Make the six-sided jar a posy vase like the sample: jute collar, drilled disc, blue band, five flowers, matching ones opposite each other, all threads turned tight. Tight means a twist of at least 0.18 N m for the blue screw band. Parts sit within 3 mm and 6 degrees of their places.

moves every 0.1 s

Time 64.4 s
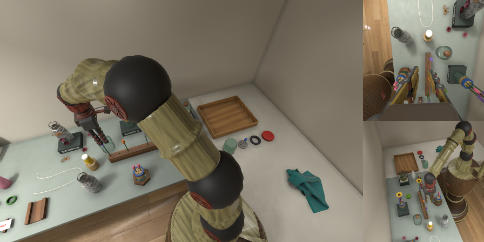C552 R408669351501600499462501592028e485550300

R479513512501503501500
R492514505
R499509501
R502504499
R502502499
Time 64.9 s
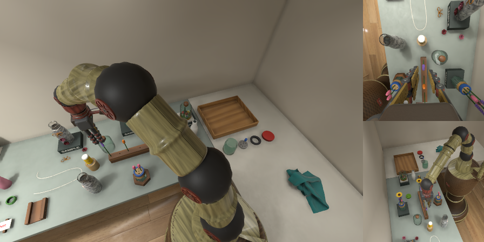C552 R402674354500600500464500593028e479555303

hold
hold
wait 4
R502498500
hold
hold
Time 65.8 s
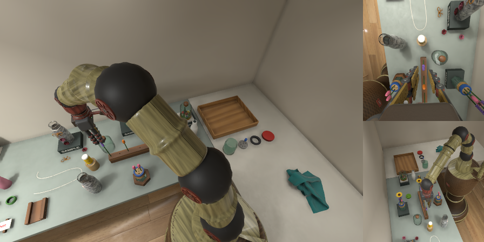C552 R402675354500600500464500593028e479555303

R503509499
R503521500
R504527500
R502522501
R502512500
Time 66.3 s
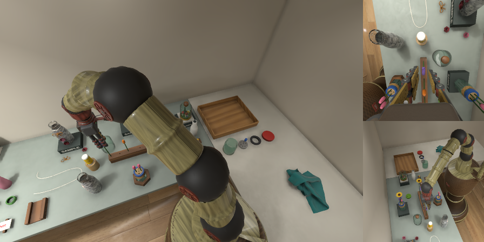C552 R403686354500600500464500593028e477558305

hold
hold
R502497500500500500480
hold
hold
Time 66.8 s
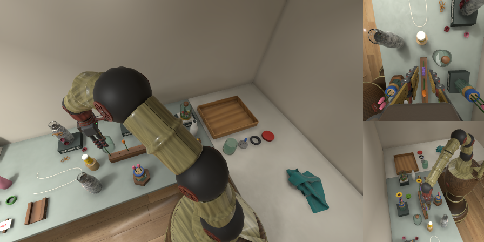C552 R402686355500600500464500593028e476559305

hold
hold
R502498499
hold
R501498499500500500497
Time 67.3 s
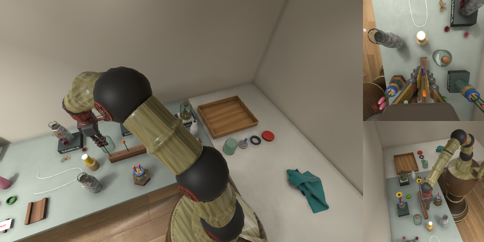C552 R403686354500600500464500593009e476558305

R501498500
hold
hold
hold
R502486499
R502473499
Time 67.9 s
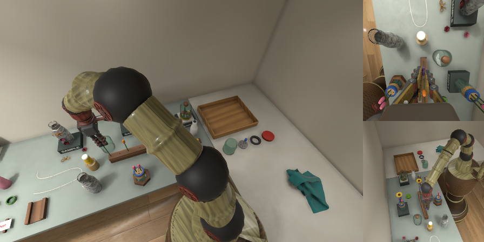C552 R403684354501600500464500593007e477558305

R504457500
R510452500500499500500
R524454501500497501500
R538463500500495500500
R548470496500494500500
